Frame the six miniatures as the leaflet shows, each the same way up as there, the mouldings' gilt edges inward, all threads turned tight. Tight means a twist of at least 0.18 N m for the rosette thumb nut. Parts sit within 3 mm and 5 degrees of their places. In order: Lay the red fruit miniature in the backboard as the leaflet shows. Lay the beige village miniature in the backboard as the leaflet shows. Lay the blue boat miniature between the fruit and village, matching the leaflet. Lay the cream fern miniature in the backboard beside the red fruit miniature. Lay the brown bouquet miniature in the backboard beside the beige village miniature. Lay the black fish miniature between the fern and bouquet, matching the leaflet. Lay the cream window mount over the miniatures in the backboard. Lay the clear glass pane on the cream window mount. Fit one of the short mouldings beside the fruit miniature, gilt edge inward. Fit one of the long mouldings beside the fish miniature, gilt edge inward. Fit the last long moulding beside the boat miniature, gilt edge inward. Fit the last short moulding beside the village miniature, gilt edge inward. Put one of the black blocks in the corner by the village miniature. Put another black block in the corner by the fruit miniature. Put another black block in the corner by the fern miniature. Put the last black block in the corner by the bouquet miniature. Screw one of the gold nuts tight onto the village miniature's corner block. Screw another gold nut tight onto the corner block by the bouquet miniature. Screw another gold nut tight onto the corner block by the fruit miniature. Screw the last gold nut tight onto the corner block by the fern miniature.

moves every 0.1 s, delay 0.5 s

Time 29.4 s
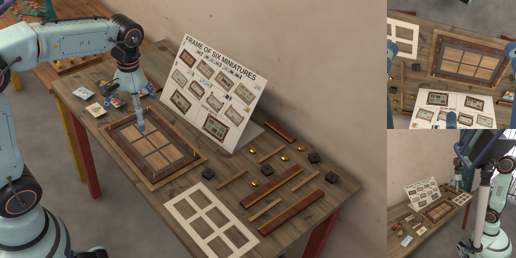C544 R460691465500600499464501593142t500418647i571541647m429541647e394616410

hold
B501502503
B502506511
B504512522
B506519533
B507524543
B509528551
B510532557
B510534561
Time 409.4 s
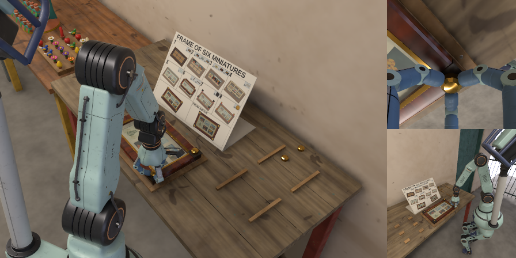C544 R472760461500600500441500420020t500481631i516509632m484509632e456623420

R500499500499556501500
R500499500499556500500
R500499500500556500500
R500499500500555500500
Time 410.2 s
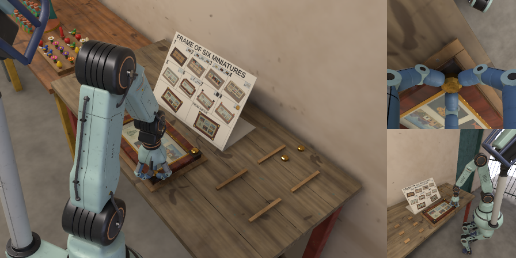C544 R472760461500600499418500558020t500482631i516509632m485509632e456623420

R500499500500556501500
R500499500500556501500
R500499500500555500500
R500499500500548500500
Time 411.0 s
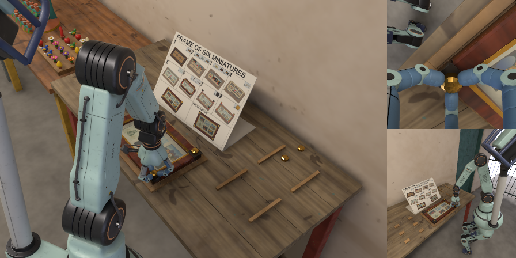C544 R472760461500600500566500575020t500482631i516508632m485509632e456623420

R500499500499534500500
R500499500499526500500i482499489m510486490
R500499500500517500500
R500499500501513500500
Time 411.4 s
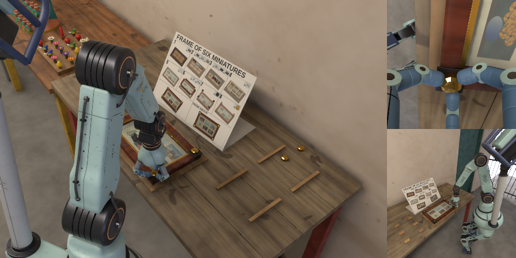C544 R472760461500600500598500520020t500482631i517506632m486511632e456623420

R500499500501512500500i483500491m508483490
R500500500500496500500
hold
Ri484500491m509482489
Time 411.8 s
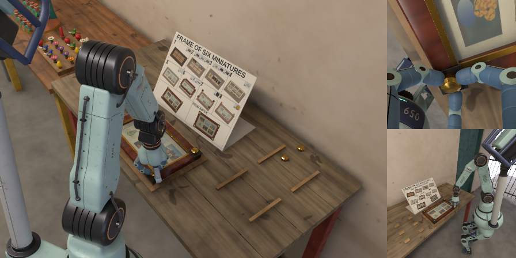C544 R472760461500600499596500474020t500482631i517505631m487514632e456623420

R499500499500501500500
hold
Rt500507496i491498495m508492494
Rt500502499i500497500m501498499
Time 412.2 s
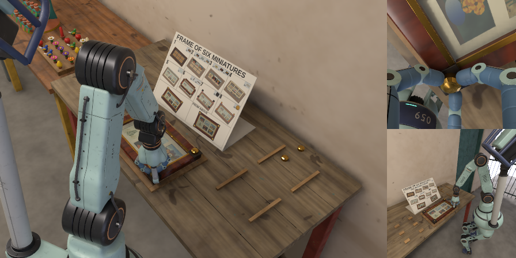C544 R472760461500600500594500466020t500481632i516506631m487513632e456623420

Rt500499500i503499501m499501500
Rt500496500i505499500m496502500
Rt500494500i507502500m493503500
Rt500494500i508503500m493501500
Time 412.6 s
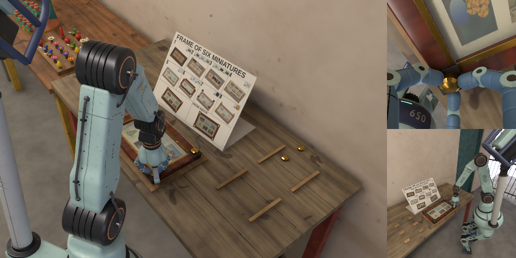C544 R472760461500600500595499468020t500481632i512510630m486512632e456623420

Rt500497500i505503501
Rm497499500
hold
Rt500501501m499499501
hold
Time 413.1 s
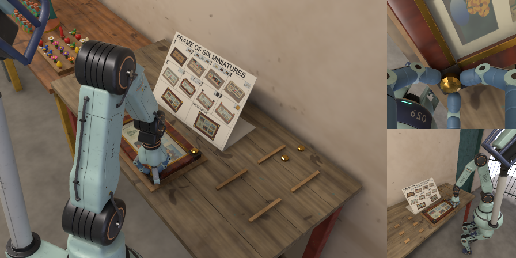C544 R472760461500600500595500468031t500475632i519511631m482515632e456623420

hold
R500488500
R500477500
R500474500
R500479500
R500487501
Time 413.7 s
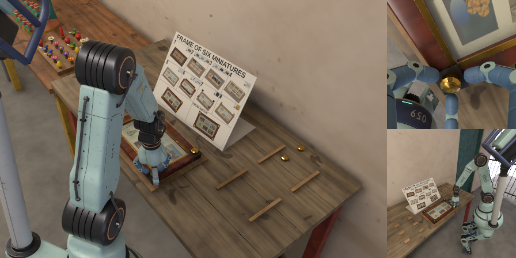C544 R472760461500600500595500468036t500474633i523513632m477514633e456623420

hold
hold
hold
B501500501
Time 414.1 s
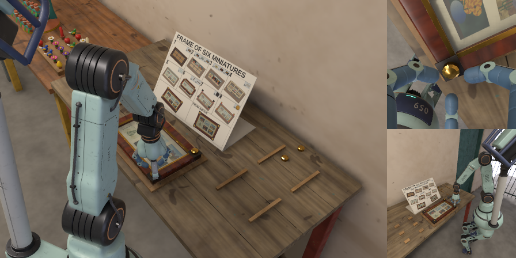C544 R472751461501600500595500468036t500474633i523513632m477513633e453620413

B509499506
B524497516
R502501502 B539496526
B548496531
B548496531
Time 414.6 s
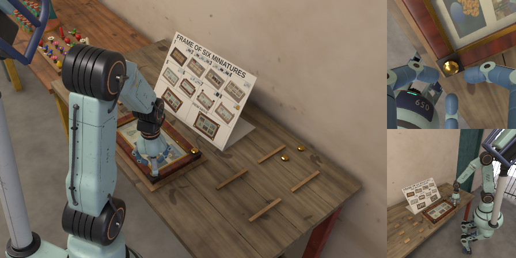C544 R472749461500600500595500468036t500474633i523513632m477513633e452619410

B540496526
B525497517
hold
hold
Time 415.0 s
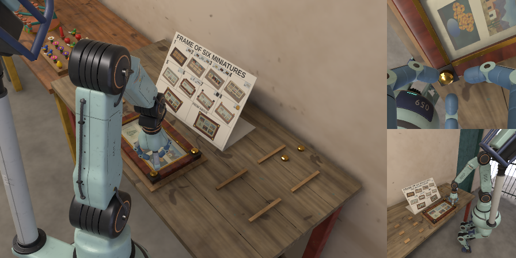C544 R473749470501600500596499472036t500474633i523513632m477513633e456619418

hold
hold
hold
hold
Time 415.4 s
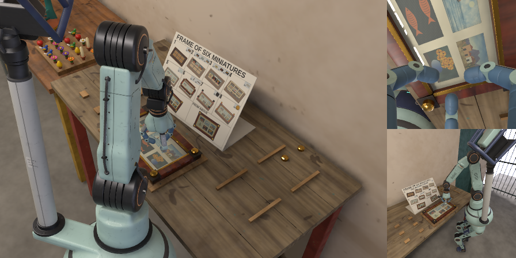C544 R476750488500600499598500479036t500474633i523513632m477513633e463619435

hold
R512498500500493500500
R525496501500484500500
R539497501500476500500
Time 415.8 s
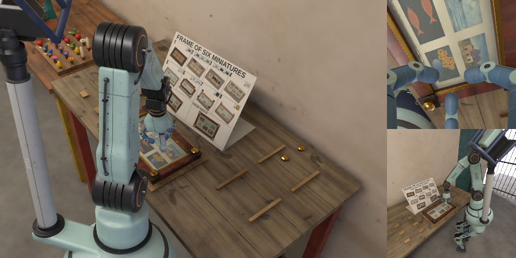C544 R476749487500600500598499479036t500474633i523513632m477513633e463619434

R550499501500470500500
R555501501500467499500
R556501501500466499500
R555500501500466499500
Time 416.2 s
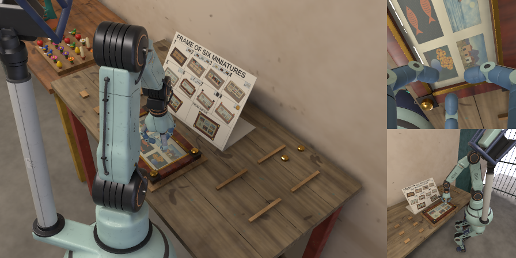C544 R478749487500600500599500484036t500474633i523513632m477513633e463619434

R556500501501465499500
R556500502501466499500
R555500502500466499500
R555500501500466498500
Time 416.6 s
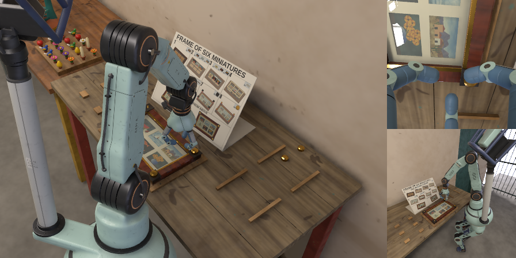C544 R498748487500600500597500525036t500474633i523513632m477513633e468621438

R555501501500466498500
R556501501500465499500
R555500502500466499500
R556500502500466499500
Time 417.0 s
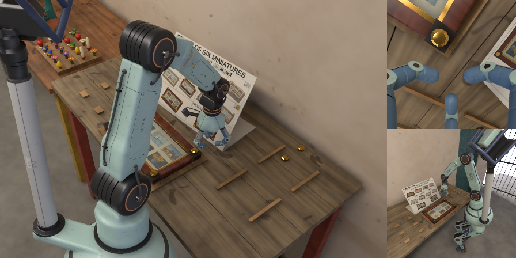C544 R522748487499600501571500570036t500474633i523513632m477513633e478625443

R555500502500466499500
R556501501500465499500
R554502501501467498500
R548510501501470498500
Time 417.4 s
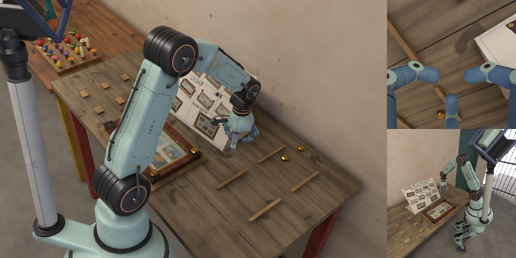C544 R546748487499600500527500596036t500474633i523513632m477513633e491631448

R539519501500475499500
R524524502500485499500
R510523501500494499500
R502514500
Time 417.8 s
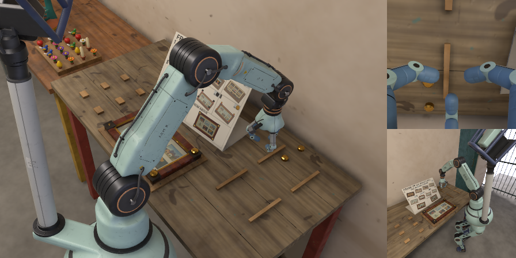C544 R570748487499600500476500597036t500474633i523513632m477513633e506642451

hold
hold
hold
R500512501
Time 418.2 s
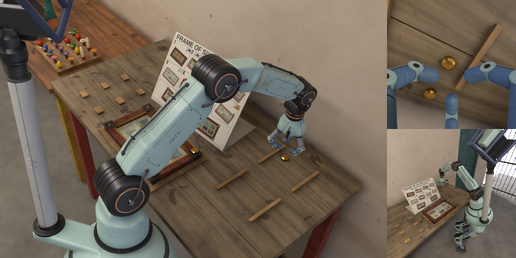C544 R587755487499600500443500582036t500474633i523513632m477513633e518654453

R501523501
R501523500
R500517500
R499511500
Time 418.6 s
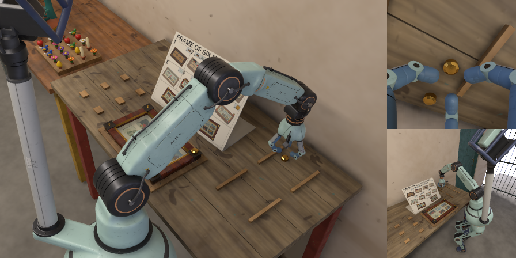C544 R588759487500600500442500581036t500474633i523513632m477513633e519656453

R500506500
R500504500
R500503500
hold
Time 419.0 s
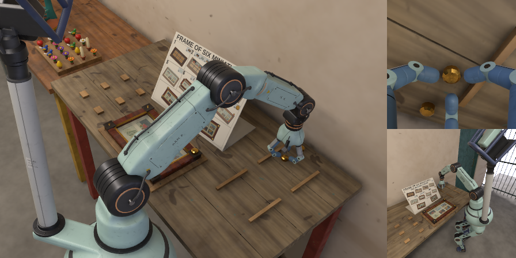C544 R588766487500600500442500581036t500474633i523513632m477513633e521659454

hold
Rt500505500i496498501m505497500
hold
hold
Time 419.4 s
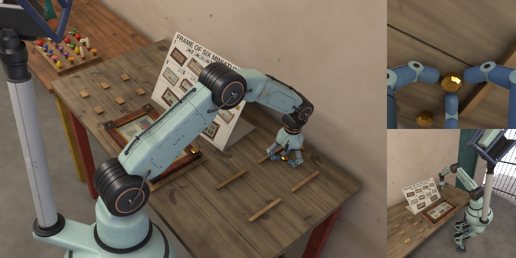C544 R588770487500600500442500581036t500474633i523513632m477513633e522661455

Rt500503500i495497500m505497500
Rt500503500i495497500m505497500
Rt500503500i495497500m505497500
Rt500500499i498499499m502499499
Rt500502497i496498496m504498496
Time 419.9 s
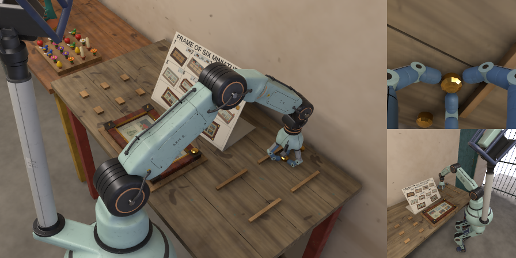C544 R588770487500600500442500581029t500478633i520512633m480511633e522661455

Ri495498496m505497496
Ri496498497
R500500500m504498498
hold
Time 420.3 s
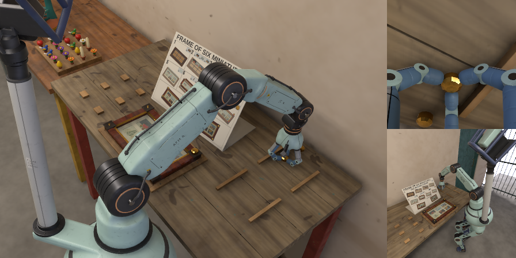C544 R588770487500600500442500581022t500480633i517509634m484509634e522661455

Rt500502499
R500498500
R500490500
R499479500500499500500
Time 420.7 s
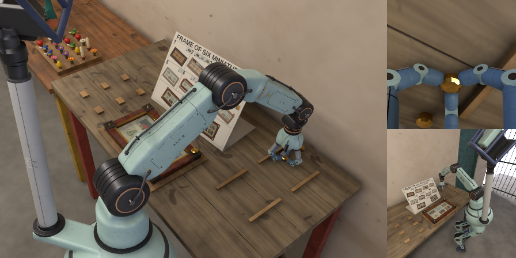C544 R588770487500600500442500581021t500480632i516509632m485509632e522661455

R496465498500498500500
R489457495500495500500
R472469489500488500500
R455485483500481500500
R448495480500478500500
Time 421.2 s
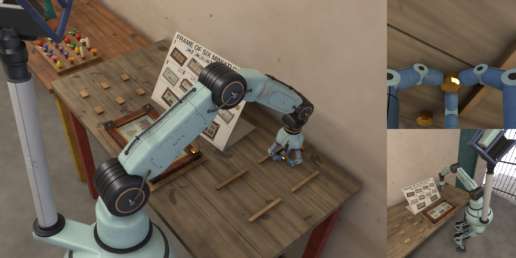C544 R588768487500600500442500581021t500480632i516509632m485509632e521660455

R447498479500477500500
R447500479499477501500
R446500480499477501500
R446500482499476500500
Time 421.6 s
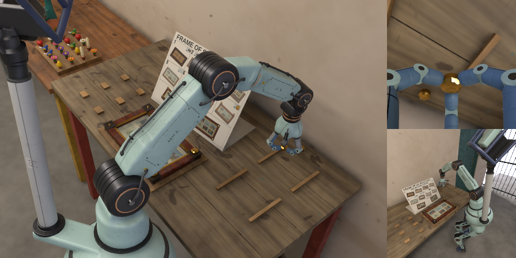C544 R582754484500600500434500575021t500480632i516509632m485509632e513649451

R446500485500476500500
R443500490500475501500
R443499498499475501500
R444499507499475501500
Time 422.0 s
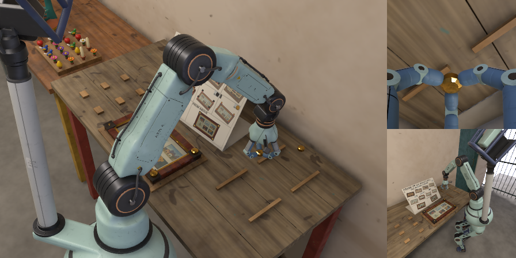C544 R559752476501600500413500549021t500480632i516509632m485509632e498634446

R445500515500475501500
R450500524500476501500
R453499531500477501500
R457499539500479501500
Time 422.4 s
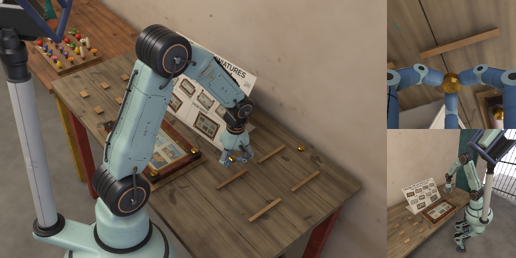C544 R534752470501600501401501514021t500480632i516509632m485509632e483625441

R461499544500481501500
R465500547500482501500i497498498m504497497
R466500549501483501500
R467499549501483501500
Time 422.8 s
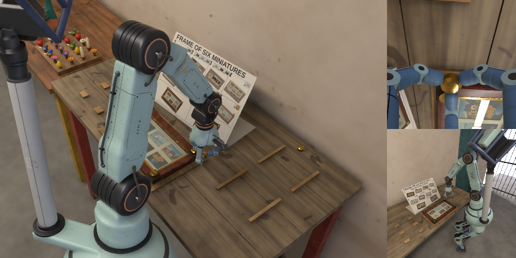C544 R511752476501600500403501476021t500480632i516509632m485509632e472621438

R468499549501484501500
R467500550500483501500
R467500550500483501500
R467499550501483501500
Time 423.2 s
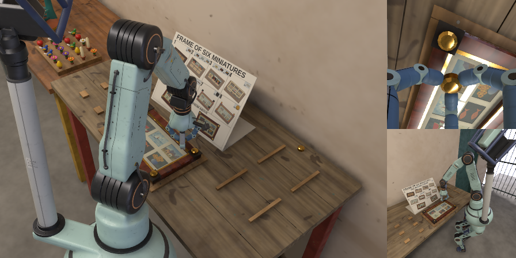C544 R494752495501600499415501448021t500480632i516509632m485509632e469623444

R467499549501484501500
R468500547501484501500
R470500544501485501500
R476500536501488500500
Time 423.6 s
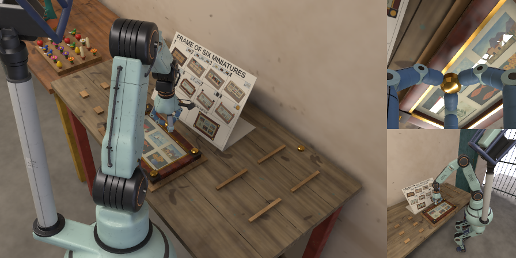C544 R480752516501600499431500428021t500480632i516508632m485508632e467628455

R483500525501491500500
R491500513
hold
hold
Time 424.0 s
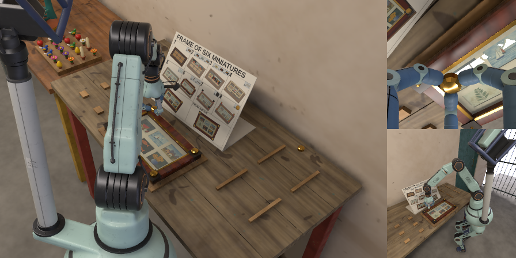C544 R466752537500600499451500413021t500480632i516508632m485508632e463636468

hold
R502508501
R504515501
R504517500
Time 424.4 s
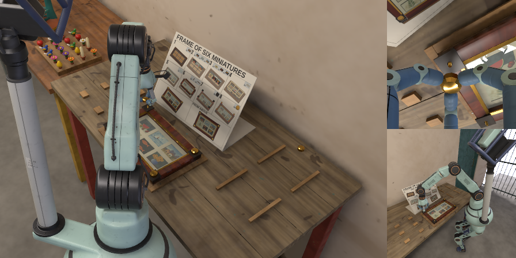C544 R459752548501600500463500407021t500480632i516508632m485508632e459642475

R503514500
R502510500i497497498m503498498
R501507500
R500503500
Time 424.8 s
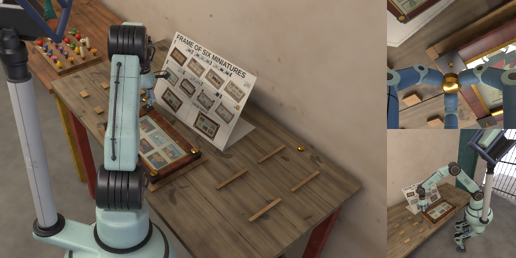C544 R459753549500600500463500407021t500480632i516508632m485508632e460643476

hold
hold
R500501500500513500500t500503499i496498498m504497498
R500501500500528500500t500504499i495497498m505497498
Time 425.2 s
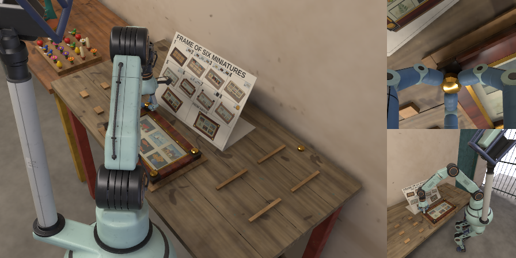C544 R460759549500600500463500407021t500480632i516508632m485508632e460646478

R500500500500542500500
R500500500499552501500
R501501500499557501500i495498497m505496497
R501501501500558500500
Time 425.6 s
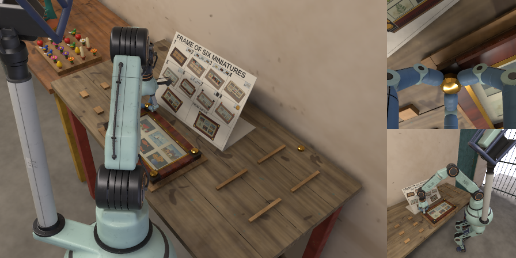C544 R460760549500600500461500408021t500480632i516508632m484508632e460646478

R500500500500557500500
R500500500500557501500
R501501500499557501500
R500501500499557500500
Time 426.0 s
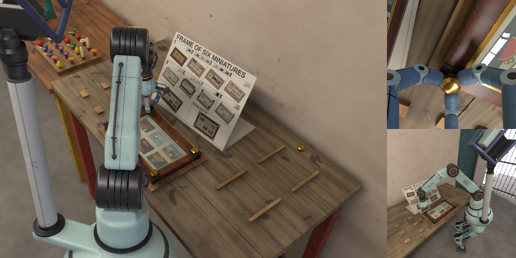C544 R460760549500600500412500452021t500480632i516507632m485508632e460646478

R500501500499557500500
R500500500500558501500
R500500500500558501500
R500501500500556500500
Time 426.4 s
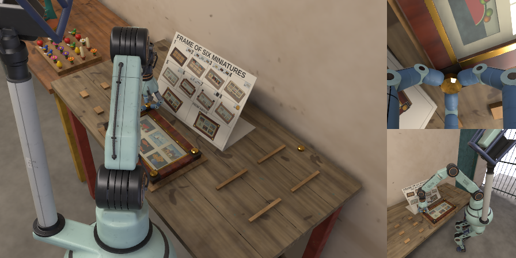C544 R461760549500600501406500535020t500481632i516508632m485509632e460646478

R500501500500557500500
R500500500500557500500
R500500500500558501500
R500501500500557501500
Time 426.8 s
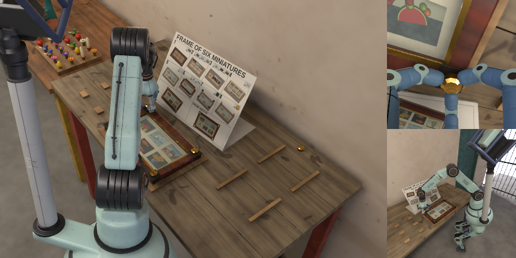C544 R461760549500600500467500594020t500481632i516508632m485509632e460646479

R500501500500557500500
R499500500499557500500
R499500500500556500500
R500500500500558500500
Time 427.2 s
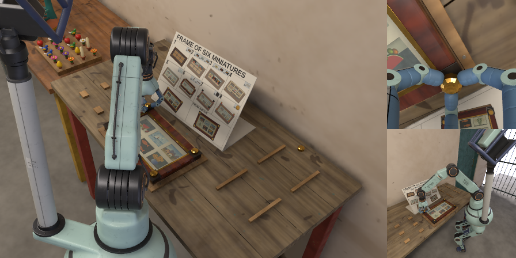C544 R461760549500600500550500587020t500481632i516508632m485509632e460646479

R500499500500557500500
R500499500500558500500
R500499500500557500500
R500499500500556500500
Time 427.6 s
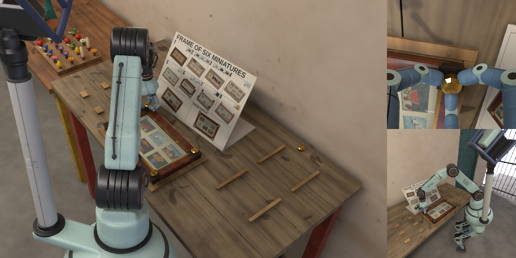C544 R461760549500600500598500519020t500481632i516508632m485509632e460646479

R500499501500548500500t500503498i494499497m504495496
R500499501500538500500
R500499500500522500500
R500499500500508500500
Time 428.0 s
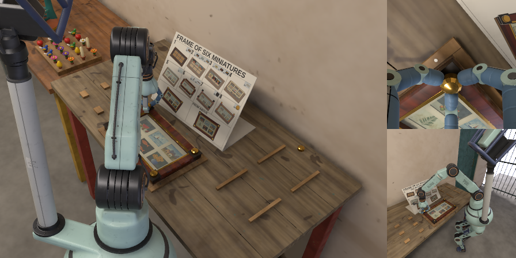C544 R461760549500600500578500437021t500481632i516508632m485509632e460646478

hold
hold
R500499500500487500500t500502499i498498498m503498498
R500498500500473500500t500500501i500499500m501500500
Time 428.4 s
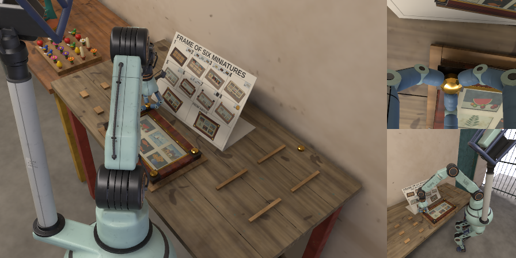C544 R461760549500600500524500403021t500481632i516509632m484508632e460646478

R500498500500460500500t500498500i502501500m498501500
R500498500500450500500t500496500i504502500m497502500
R500498500500446500500t500496499m497502499
R500499500500446500500t500498500
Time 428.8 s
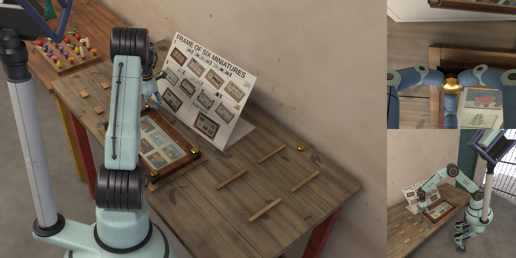C544 R461760549500600501523500403021t500481632i516509632m484508632e460646478

R500500500500445500500m498502500
R500501500500444500500m499502500
R500500500500444500500i501500500
R500500500501445500500
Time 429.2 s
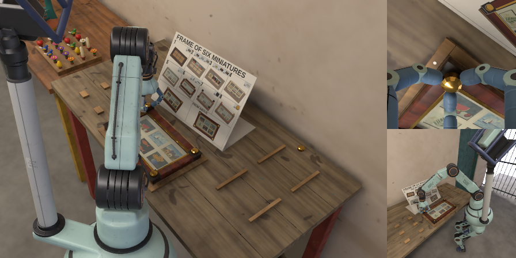C544 R461759549500600500577500436027t500478632i518511632m481509633e460646478

R500500500501445500500
R500500500500446500500
R500500500500446500500i500501500
R500500500500445500500
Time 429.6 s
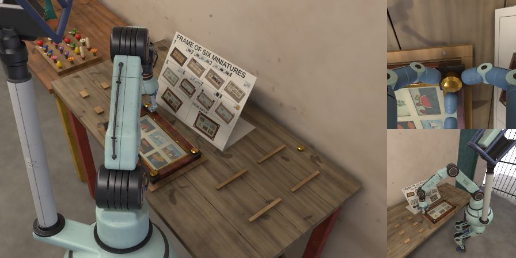C544 R461759549500600500599500514031t500476632i520511632m479511632e460646478

R500500500501445500500
R500500500501445500500
R500500500500446499500
R500500500500445499500
